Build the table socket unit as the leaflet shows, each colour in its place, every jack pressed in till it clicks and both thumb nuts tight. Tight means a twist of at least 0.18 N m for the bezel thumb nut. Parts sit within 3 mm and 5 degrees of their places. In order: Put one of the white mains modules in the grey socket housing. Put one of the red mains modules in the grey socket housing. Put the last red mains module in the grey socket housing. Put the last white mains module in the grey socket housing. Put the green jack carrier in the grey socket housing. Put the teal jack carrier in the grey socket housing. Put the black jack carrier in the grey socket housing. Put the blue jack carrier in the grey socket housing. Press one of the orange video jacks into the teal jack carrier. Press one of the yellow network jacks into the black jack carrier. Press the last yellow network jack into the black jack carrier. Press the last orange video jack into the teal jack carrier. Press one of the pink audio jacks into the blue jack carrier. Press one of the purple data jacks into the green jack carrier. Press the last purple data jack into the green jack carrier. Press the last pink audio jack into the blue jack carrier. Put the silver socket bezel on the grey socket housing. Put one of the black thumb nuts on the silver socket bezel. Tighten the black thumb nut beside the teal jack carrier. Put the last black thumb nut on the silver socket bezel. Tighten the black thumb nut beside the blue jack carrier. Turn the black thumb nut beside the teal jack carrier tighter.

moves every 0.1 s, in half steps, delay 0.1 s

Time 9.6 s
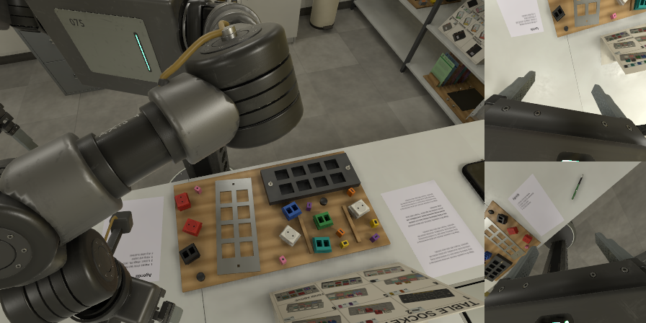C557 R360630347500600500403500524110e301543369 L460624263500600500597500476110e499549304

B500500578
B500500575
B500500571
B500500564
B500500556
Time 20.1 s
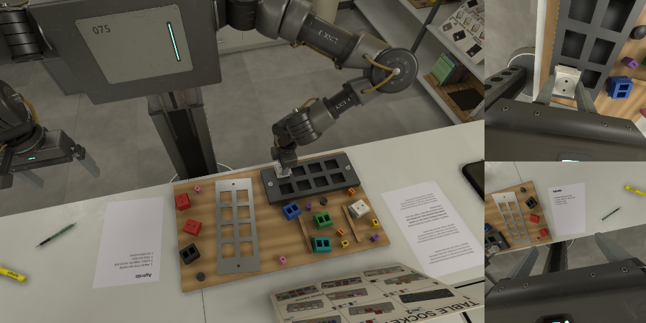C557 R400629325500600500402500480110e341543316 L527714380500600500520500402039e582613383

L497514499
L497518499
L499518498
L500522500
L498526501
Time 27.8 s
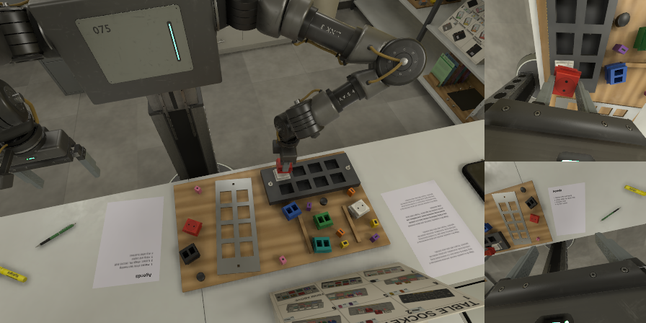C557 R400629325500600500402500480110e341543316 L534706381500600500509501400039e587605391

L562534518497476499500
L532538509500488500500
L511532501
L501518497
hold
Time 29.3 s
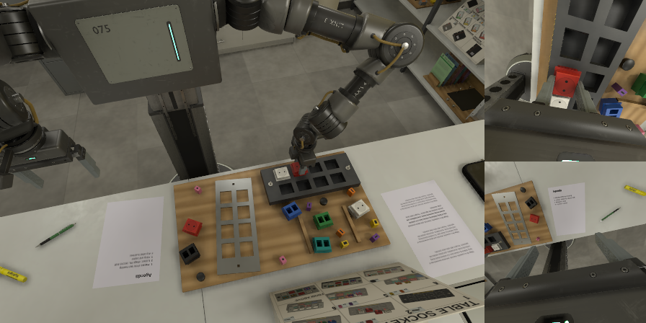C557 R400629325500600500402500480110e341543316 L542719383500600500520500402039e588609401

L498518501
L500510500
L500506500
hold
hold
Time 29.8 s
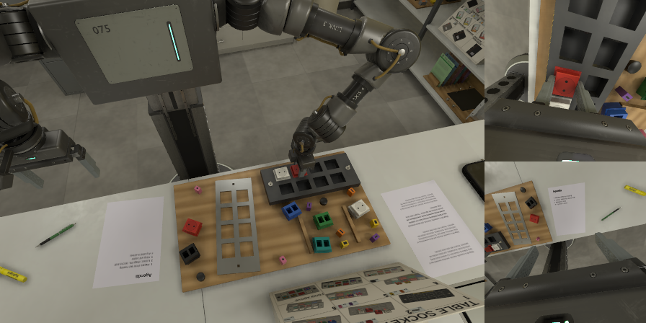C557 R400629325500600500402500480110e341543316 L542723383500600500520500402039e588611400

L500500500500500500514
L500500500500500500509
hold
hold
hold
L501488502
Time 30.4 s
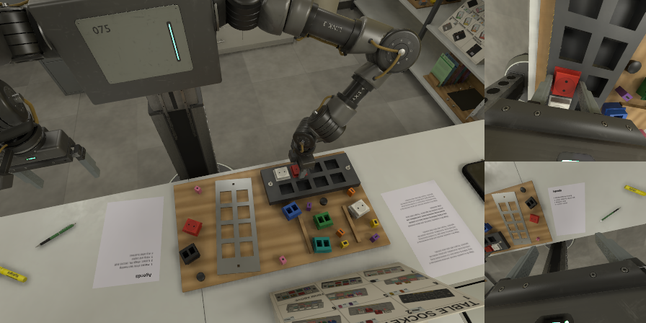C557 R400630325500600500402500480110e341543316 L542723383500600500520500402048e588611400

L498474501500500500506
L487458494
L474450485500504500500
L449462472502510499500e482498430
L424482459502512499500e459516387
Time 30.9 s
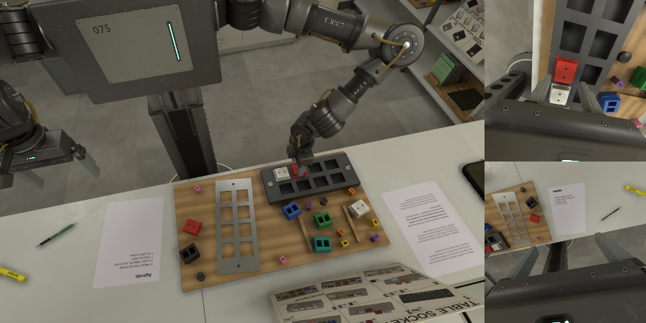C557 R400629325500600500402500480110e341543316 L539714381500600499518499402054e588608399

L405494447502516499500e439528362
L394498439500518500500e415530353
L390500439500518500500
L388500439500520500500
L389500441500520500500
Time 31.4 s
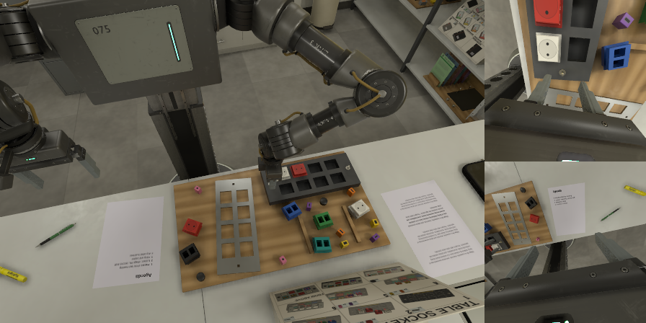C557 R400630324500600500402500480110e341543316 L513713366500600500503500400054e571614366

L391500443500518500500
L391500441500518500500e382504414
L391500441500518500500
L388498439500518500500
L391498441500518500500
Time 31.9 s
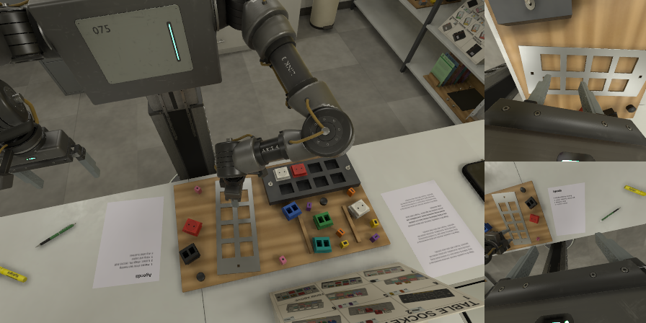C557 R400630324500600500402500480110e341543316 L481713349500600500484500401054e535617338

L390498439500520500500
L393500442500520500500e391494468
L396508445498518501500e396498477
L409518452498514501500e408506488
L436522466498510501500
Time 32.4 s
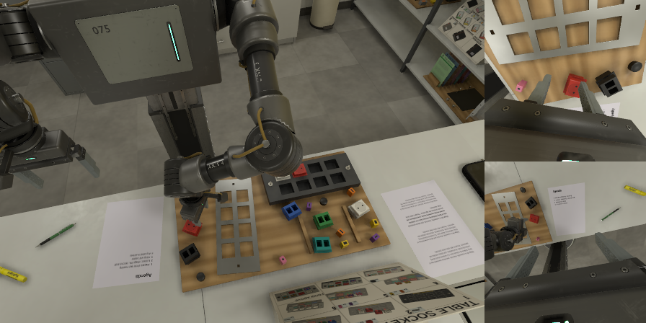C557 R400630325500600500402500480110e341543316 L455714335500600500469500405054e511617331

L464518478498506501500
L484512490
L497504497500502500500
hold
L500500500
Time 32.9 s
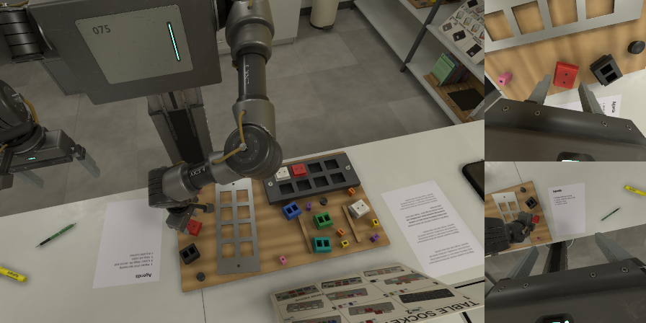C557 R400629325500600500402500480110e341543316 L448717331500600500465500406054e501619331

L500502500
L500512500
L502522499
L501526502
L500524500
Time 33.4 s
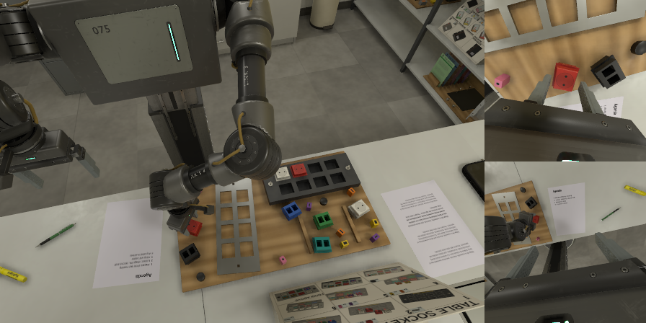C557 R400630325500600500402500480110e341543316 L448721331500600500465500406054e500621332

L500520500
L500514500
hold
hold
L500500500500500500478
hold
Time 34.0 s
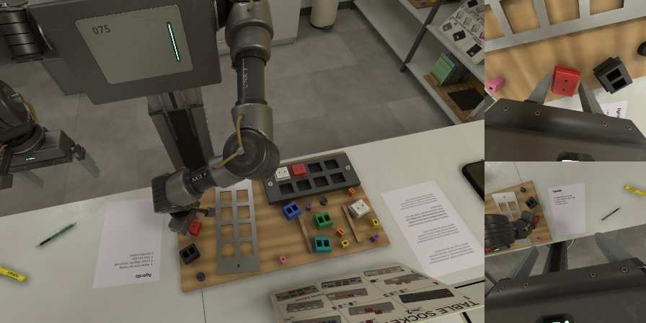C557 R400630325500600500402500480110e341543316 L448724331500600500465500406054e500623333

hold
hold
hold
hold
hold
L502500499500500500490
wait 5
L500486500
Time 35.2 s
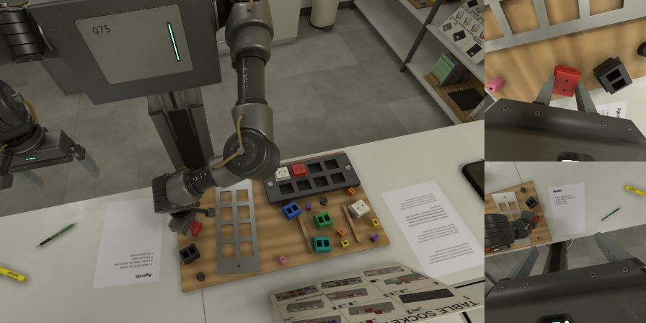C557 R400630325500600500402500480110e341543316 L448724331500600500465500406039e500623333

L500468500
L501442502
L504426505500498500500
L521430508500496500500
L545448515500494500500e548462493
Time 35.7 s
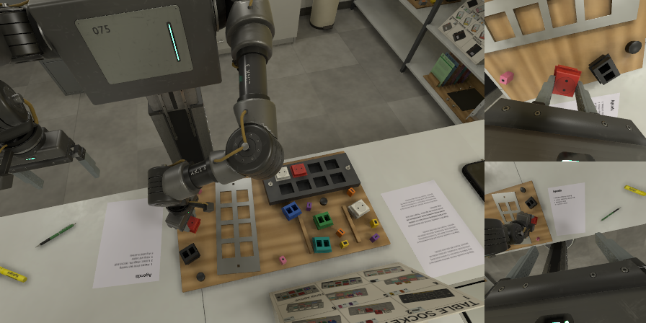C557 R400630325500600500402500480110e341543316 L449711332500600500466500406039e504615330

L576474526500490500500e577476503
L602490536500486500500e599490514
L617500542503484501500e614498526
L619500544503482501500
L622500545500482500500
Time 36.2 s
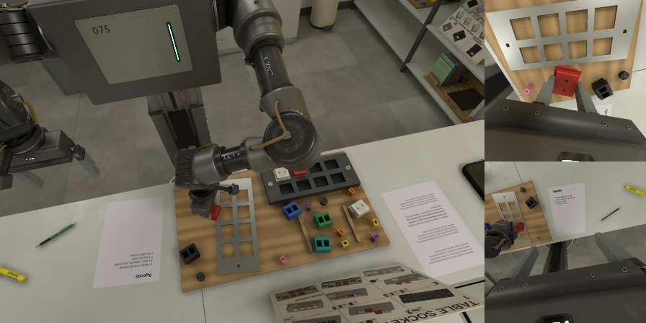C557 R400630325500600500402500480110e341543316 L469706339500600500475500403039e524611332

L622500545499484498500
L624500544502484499500
L619500544502482499500e617484578
L624500544500482500500e616478593
L624500544500482500500
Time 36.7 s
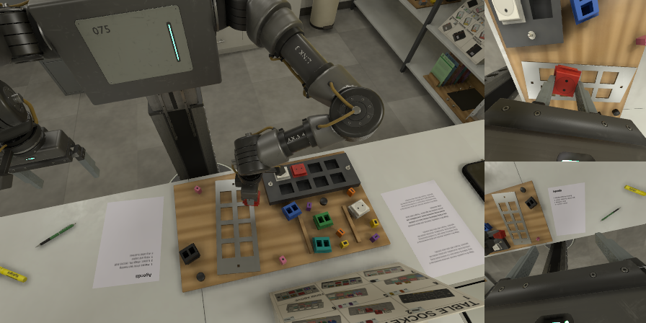C557 R400629325500600500402500480110e341543316 L505706351500600500493500400039e562608354

L622500547500482500500
L620500546500484500500
L621500543500484500500
L621500543499482498500
L617500542499482498500e547472621
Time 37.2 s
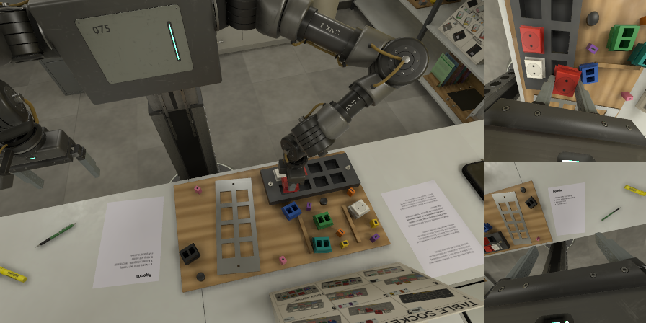C557 R400630325500600500402500480110e341543316 L534706362500600500507500400039e583604381

L612502540500484500500e532472607
L588518533500488500500
L560534523500492500500
L531536511
L511528503
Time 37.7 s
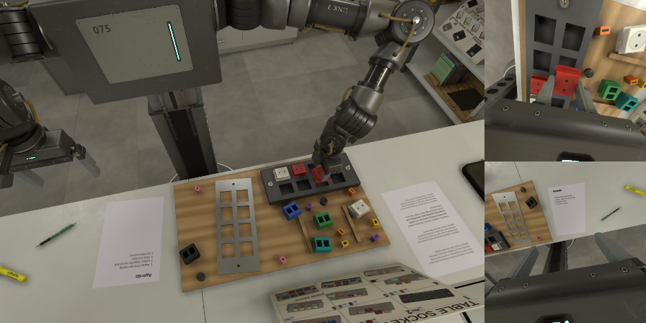C557 R400629325500600500402500480110e341543316 L560711371500600500520500402039e591600406

L502516499
hold
hold
hold
L500506500
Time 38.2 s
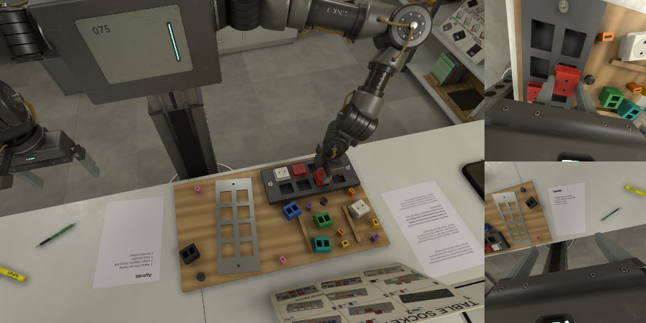C557 R400629325500600500402500480110e341543316 L561714371500600500520500402039e591601405

L499512498
L497516499
L498516501
L501522502
L500526500
